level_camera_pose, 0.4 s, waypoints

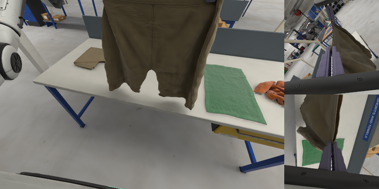R 185 53 400, 18 86 47, 23 -50 83, 3. L -136 52 481, 99 10 -8, -13 62 -78, 4. Base. Head 9 49. Camera 1366, 0 75 66, 100 0 0
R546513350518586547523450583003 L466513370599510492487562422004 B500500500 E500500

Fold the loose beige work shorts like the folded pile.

R546519353517586548522449583002 L466519374599511500493556417000
